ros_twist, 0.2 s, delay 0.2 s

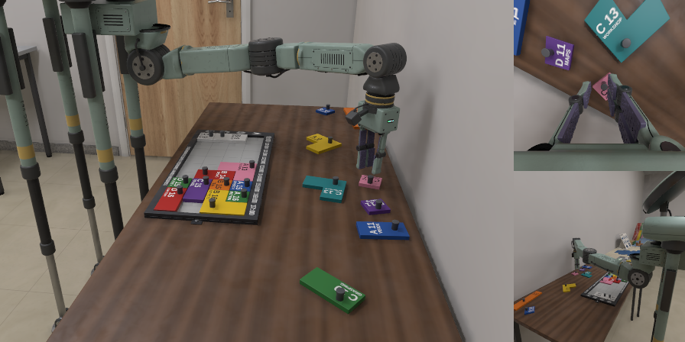R 854 -298 71, 0 0 -100, -56 83 0, 28. Base. Camera 681 -1268 517, -9 89 -44, 99 11 1

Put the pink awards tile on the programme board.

twist: {linear: {x: 0.000, y: 0.000, z: 0.000}, angular: {x: 0.00, y: 0.00, z: 0.00}}
gripper: {position: 0.028}
cmd_vel: {linear: {x: 0.001, y: 0.001}, angular: {z: 0.00}}
